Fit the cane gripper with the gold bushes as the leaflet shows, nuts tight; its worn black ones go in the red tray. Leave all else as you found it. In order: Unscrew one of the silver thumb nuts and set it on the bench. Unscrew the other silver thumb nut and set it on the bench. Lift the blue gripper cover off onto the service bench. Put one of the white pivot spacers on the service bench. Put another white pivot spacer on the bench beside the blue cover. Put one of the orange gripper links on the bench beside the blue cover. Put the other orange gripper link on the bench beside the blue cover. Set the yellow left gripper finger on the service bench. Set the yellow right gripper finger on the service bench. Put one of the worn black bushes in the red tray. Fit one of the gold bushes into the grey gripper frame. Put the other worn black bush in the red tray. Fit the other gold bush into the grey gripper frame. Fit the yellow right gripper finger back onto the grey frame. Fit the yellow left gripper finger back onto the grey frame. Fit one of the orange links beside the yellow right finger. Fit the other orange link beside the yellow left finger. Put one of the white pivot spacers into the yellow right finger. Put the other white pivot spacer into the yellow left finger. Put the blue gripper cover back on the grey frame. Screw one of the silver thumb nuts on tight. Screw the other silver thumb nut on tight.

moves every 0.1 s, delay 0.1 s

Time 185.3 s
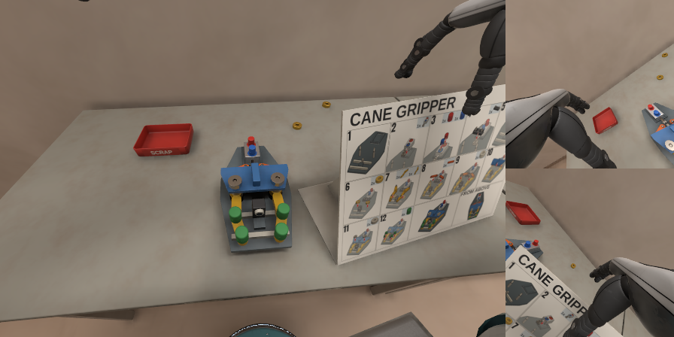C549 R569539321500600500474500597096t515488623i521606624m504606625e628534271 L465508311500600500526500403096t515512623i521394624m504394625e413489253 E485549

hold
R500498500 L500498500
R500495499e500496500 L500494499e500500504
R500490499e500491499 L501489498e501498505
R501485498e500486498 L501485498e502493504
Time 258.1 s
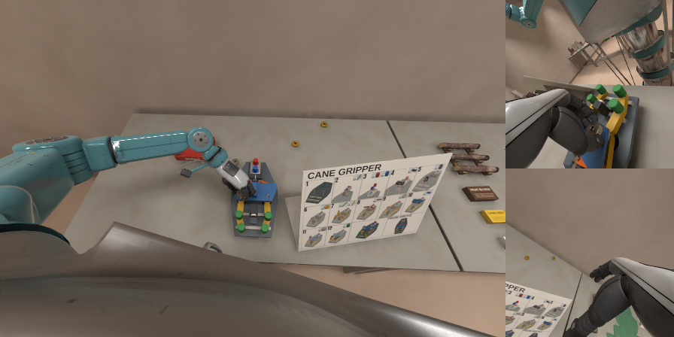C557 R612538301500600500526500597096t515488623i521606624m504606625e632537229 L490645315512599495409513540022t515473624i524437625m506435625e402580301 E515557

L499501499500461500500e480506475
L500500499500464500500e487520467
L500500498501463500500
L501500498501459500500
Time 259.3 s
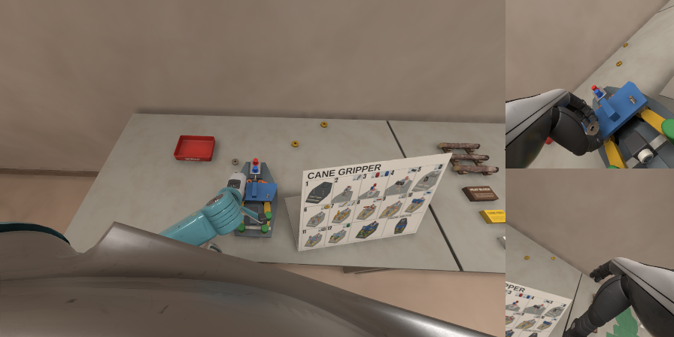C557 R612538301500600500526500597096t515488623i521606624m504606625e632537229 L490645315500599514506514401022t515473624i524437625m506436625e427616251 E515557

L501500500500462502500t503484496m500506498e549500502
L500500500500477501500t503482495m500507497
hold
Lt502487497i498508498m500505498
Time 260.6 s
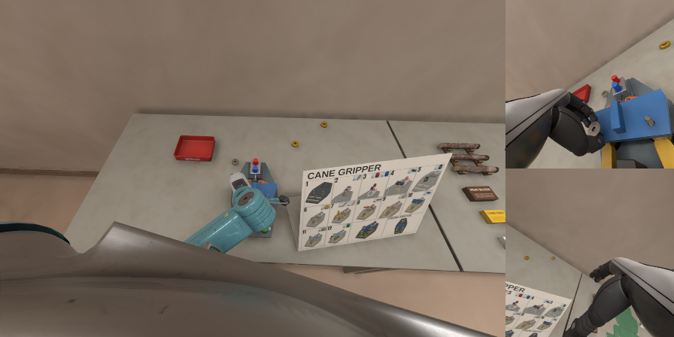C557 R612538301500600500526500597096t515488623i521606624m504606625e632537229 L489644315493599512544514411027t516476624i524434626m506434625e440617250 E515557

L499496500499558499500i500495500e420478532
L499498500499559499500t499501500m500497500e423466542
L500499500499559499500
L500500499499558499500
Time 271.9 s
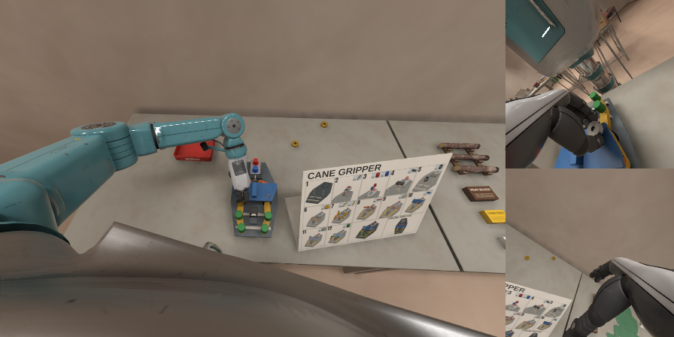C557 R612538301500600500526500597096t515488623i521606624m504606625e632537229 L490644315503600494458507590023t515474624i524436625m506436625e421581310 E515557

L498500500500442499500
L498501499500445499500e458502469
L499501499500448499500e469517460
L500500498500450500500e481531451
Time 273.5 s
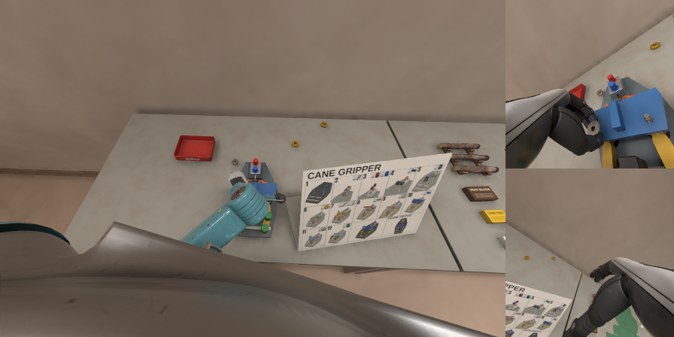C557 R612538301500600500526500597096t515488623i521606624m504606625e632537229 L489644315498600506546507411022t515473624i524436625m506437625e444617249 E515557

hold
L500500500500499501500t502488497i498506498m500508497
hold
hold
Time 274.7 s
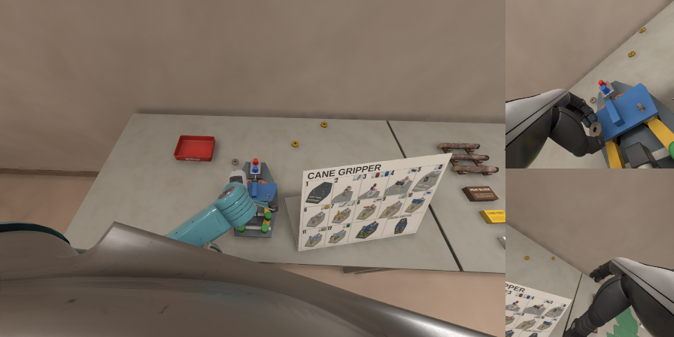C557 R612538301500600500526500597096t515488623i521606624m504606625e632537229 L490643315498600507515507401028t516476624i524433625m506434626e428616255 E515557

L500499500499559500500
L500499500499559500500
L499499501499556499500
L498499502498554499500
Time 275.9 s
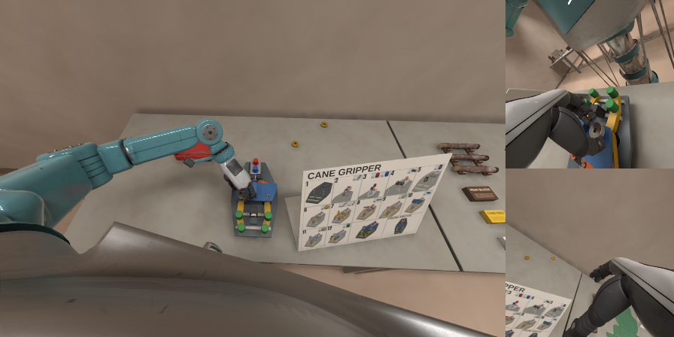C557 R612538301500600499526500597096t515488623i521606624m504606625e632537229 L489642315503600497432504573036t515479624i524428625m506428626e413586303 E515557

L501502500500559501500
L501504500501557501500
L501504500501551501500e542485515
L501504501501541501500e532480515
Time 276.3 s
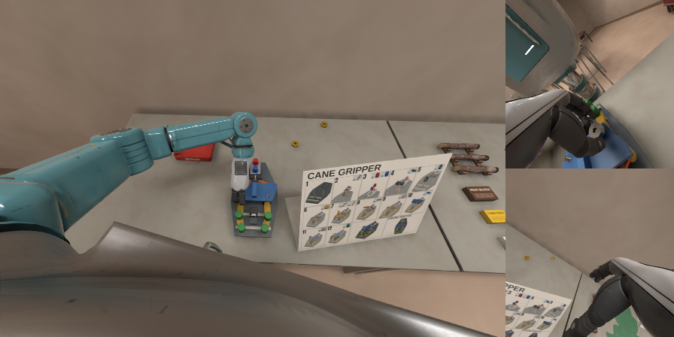C557 R612538301500600500526500597096t515488623i521606624m504606625e632537229 L489643315501600496509504600036t515479624i524428625m506428626e434584311 E515557

L501502502501526501500e521483511
L500501500500512501500
hold
hold
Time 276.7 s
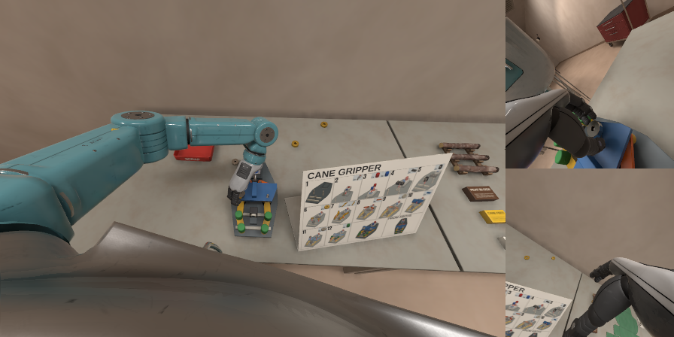C557 R612538301500600500526500597096t515488623i521606624m504606625e632537229 L490644315498600497549504587036t515479624i524428625m506428626e443577315 E515557

hold
Lt500497500i499503500m501504500
Lt500495500i499505500m501506500
Lt500495500i500505500m500506500
Lt500496500i500505500m500506499
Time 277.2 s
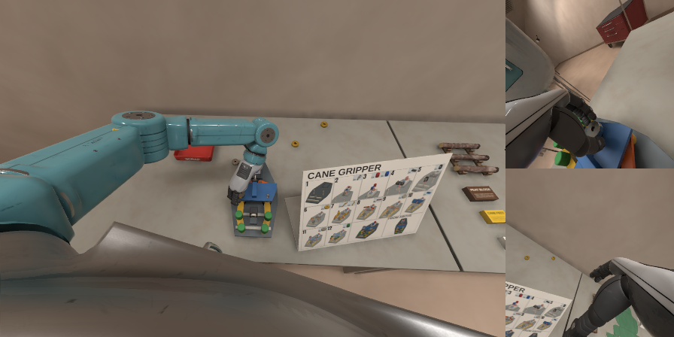C557 R612538301500600500526500597096t515488623i521606624m504606625e632537229 L490644315498600497549504587031t516477624i524430625m507431626e443577315 E515557

Lt500501500i500505500m500506500
L500500500i500505500m500501500
Lt500498500i500501500m500501499
Lt500489498i499502499m499504498
Lt501483496i499505498m499508497
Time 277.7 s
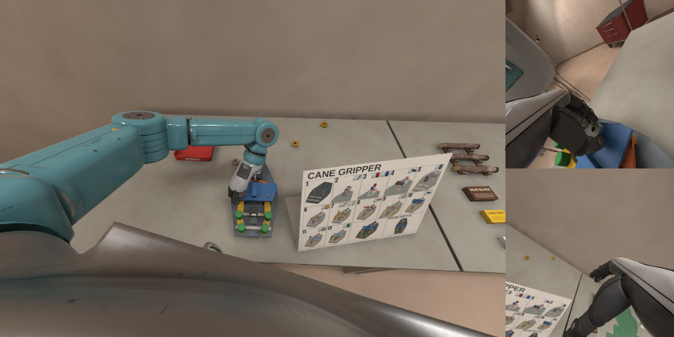C557 R612538301500600500526500597096t515488623i521606624m504606625e632537229 L490644315498600497549504587026t516476625i524436626m507435626e443577316 E515557

Lt501485496i499506498
L500500500500498500500i499507498
L500500500500487500500m500508497
L500500500500472500500t501486496i499507498
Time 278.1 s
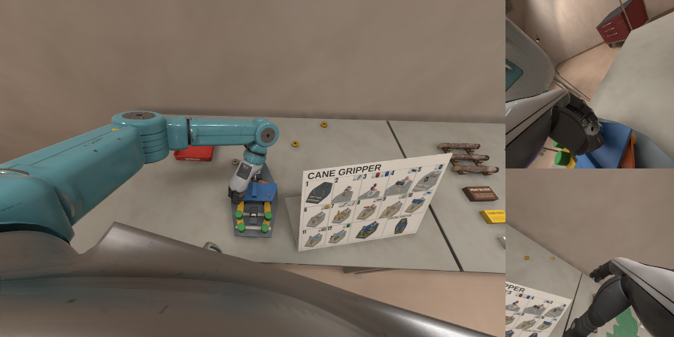C557 R612538301500600500526500597096t515488623i521606624m504606625e632537229 L490644315498600497549504587023t515473624i524436625m506436625e443577315 E515557

L500500500500458500500t501485496
L500500500500448500500m500509497e457505492
L499500500500444500500t501484496i499508498
L499500500500442499500t502482495i499509497m500510496
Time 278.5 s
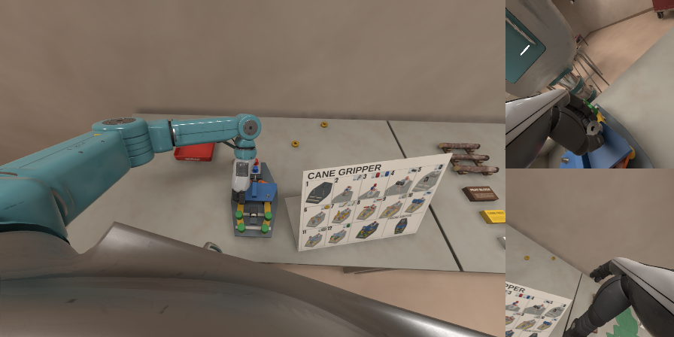C557 R612538301500600500526500597096t515488623i521606624m504606625e632537229 L490644315499600496505504600023t515473624i524436625m506436625e431580313 E515557

L499500500500441499500t502481495m499511496
L499500500500442500500e449498476
L499500500500444500500
L499500500500446499500
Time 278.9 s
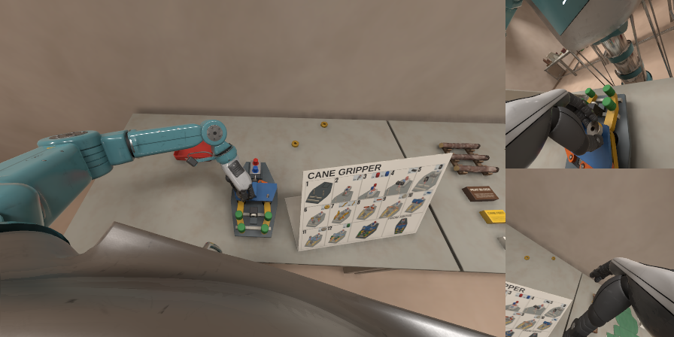C557 R612538301500600500526500597096t515488623i521606624m504606625e632537229 L490644315502600498421503562022t515473624i524436625m506436625e409581305 E515557

L500500499500448499500e471515464
L500500499500449500500e483532454
L500500499501447500500
L500500499501446500500e505538454
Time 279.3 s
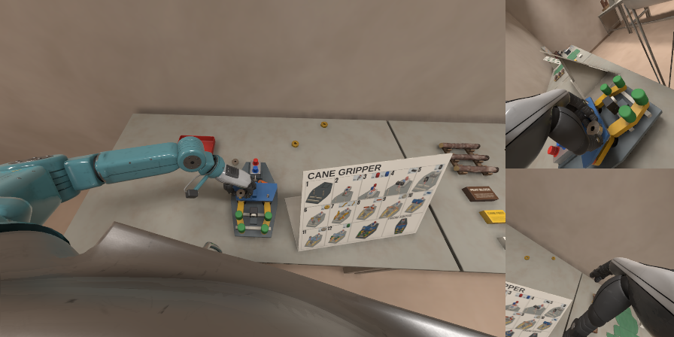C557 R612538301500600500526500597096t515488623i521606624m504606625e632537229 L490644315503600499400503500022t514473624i524436625m506436626e397586291 E515557

L500500499501444500500
L500500500501442500500
L500500500501441501500
L500500500500440501500t504481494i498510497
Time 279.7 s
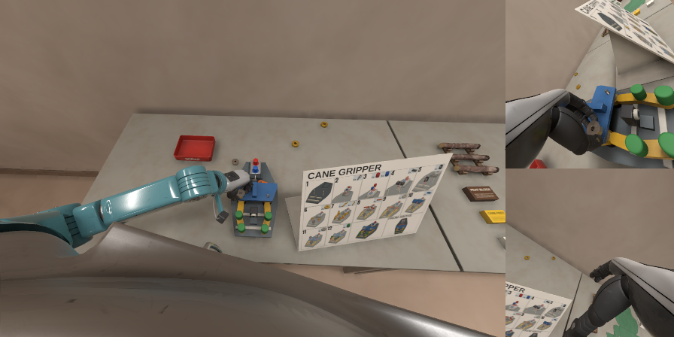C557 R612538301500600500526500597096t515488623i521606624m504606625e632537229 L490644315503600503438504422022t515473624i524436625m506436626e404603271 E515557

L500500500500441501500e567529467
L500500500501442501500
L501500500501448501500
L501499499500458501500e552504492
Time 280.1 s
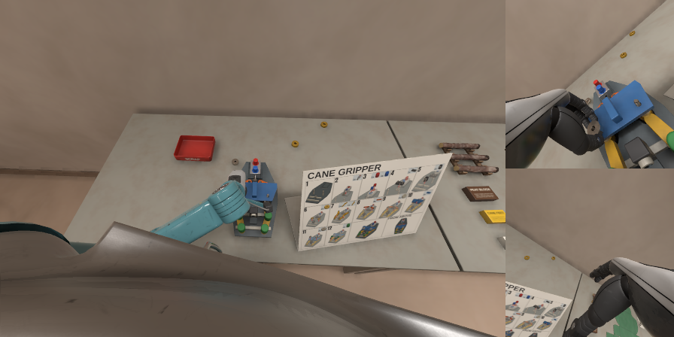C557 R612538301500600500526500597096t515488623i521606624m504606625e632537229 L489644315500600503518503402022t516474624i524437625m505437625e430616257 E515557

L501499499500472501500
L501500500500487501500
L501500500500496501500
hold
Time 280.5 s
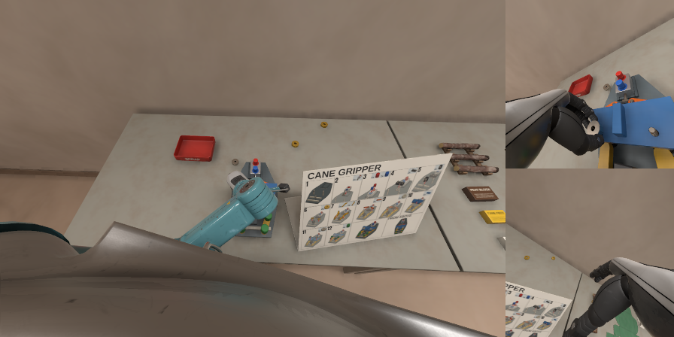C557 R612538301500600500526500597096t515488623i521606624m504606625e632537229 L489644315498600503557504418022t516473624i524436625m505437625e445617254 E515557

hold
L500500500500502500500t501484496i498507498m500507497
L500499500500505500500t500494499i499503499m500503499
L500498500500516500500t500501500i500499500m500499500
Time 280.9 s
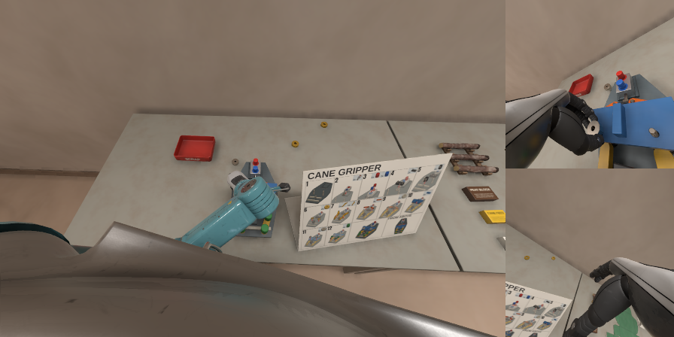C557 R612538301500600500526500597096t515488623i521606624m504606625e632537229 L490644315498600503557504418022t516473624i524436625m505437625e445617255 E515557

L500496500500528500500t500501500m500499500
L500494500500542500500t500501500i500499500m500498500e451496512
L500494500499552500500t500502500i500498500m500498500e438489520
L500496500499557500500t500505500i500495500m500494500e433480527
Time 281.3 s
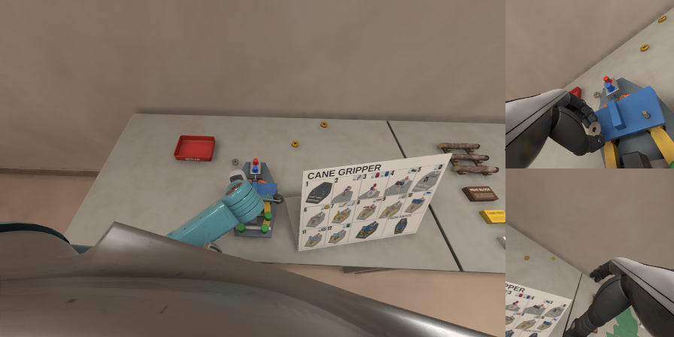C557 R612538301500600500526500597096t515488623i521606624m504606625e632537229 L490643315499600504522504403026t516476625i524434625m505435626e433616257 E515557

L500498500499558500500t499504500i500495500m500494500e435471533
L499499499499558500500t499501500i500496500m501495500
L499499500499558499500
L499500500498557499500
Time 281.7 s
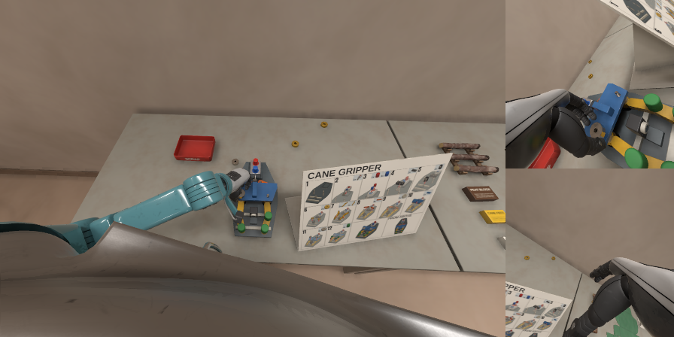C557 R612538301500600500526500597096t515488623i521606624m504606625e632537229 L490642315500600503442502418035t516479625i524429625m506429626e407605270 E515557

L499500501498556500500
L499499502499554500500
L499499503499553499500
L500500502499555500500
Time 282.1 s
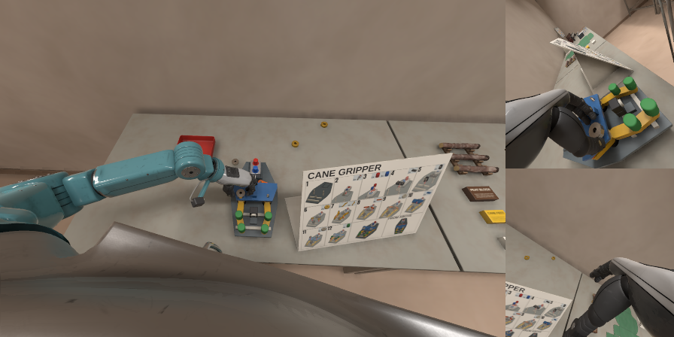C557 R612538301500600500526500597096t515488623i521606624m504606625e632537229 L490642314501600501401501486035t515478624i524429625m506428626e398589288 E515557

L501500501499557500500
L501499501499558500500
L501499501499559500500
L501499500500559501500
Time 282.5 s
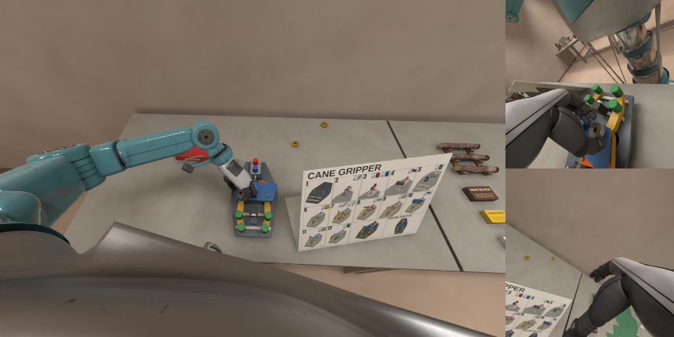C557 R612538301500600500526500597096t515488623i521606624m504606625e632537229 L489642315501600500422501562035t515478624i524429625m506428626e409585302 E515557

L501499500500559501500
L501500500500559501500
L501501500501559501500e548487517
L501502500501558501500e543478518
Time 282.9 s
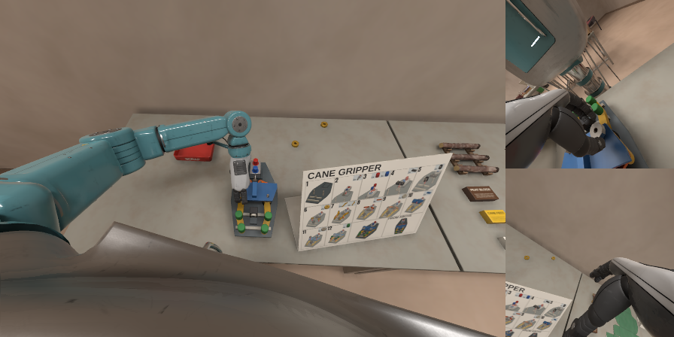C557 R612538301500600500526500597096t515488623i521606624m504606625e632537229 L490642315501600499495501600035t515478624i524429625m506428626e429583311 E515557

L500504500501557501500e539471518
L500505501501548501500e531475513
L500504501500537501500e523481508
L499502500500523501500e513489504
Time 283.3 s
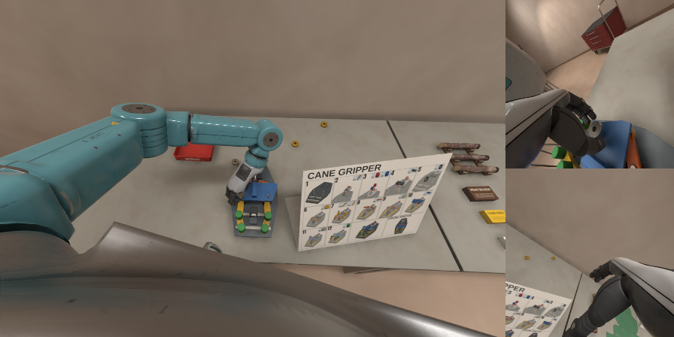C557 R612538301500600500526500597096t515488623i521606624m504606625e632537229 L490643315500600500568500573035t515478624i524429625m506428626e445573317 E515557

hold
L500500500
hold
hold
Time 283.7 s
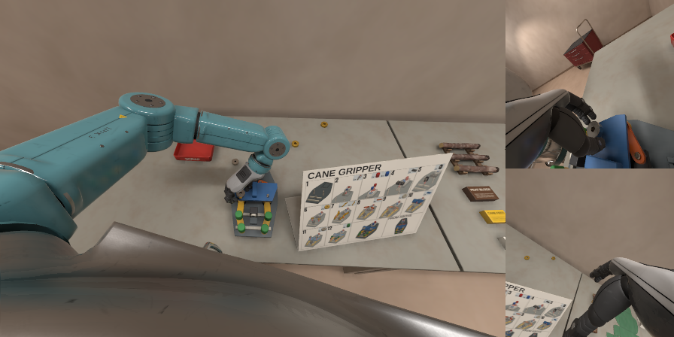C557 R612538301500600500526500597096t515488623i521606624m504606625e632537229 L489644315499600500582500558035t515478624i524429625m506428626e448570318 E515557

Lt500495500i500503500m500505499
Lt500494500i500505500m500506499
Lt500494500m500506500
Lt499500500i500505500m500505500
Li500505500m500505500
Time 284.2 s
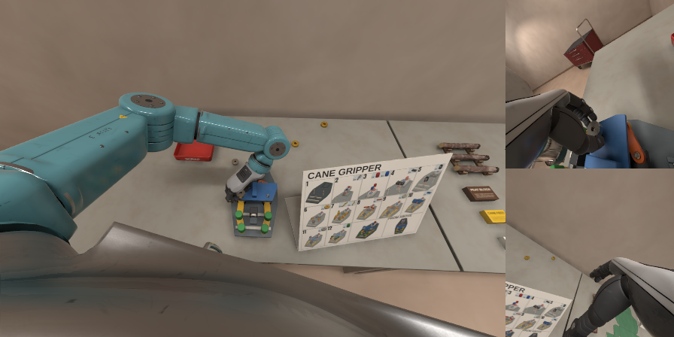C557 R612538301500600500526500597096t515488623i521606624m504606625e632537229 L490644315499600500581500558027t515475625i524433625m506433625e448570318 E515557

Li500505500m500500499
Lt500493499i499501500m500502499
Lt501484497i499503499m500505498
Lt502481495i499506498m500508498
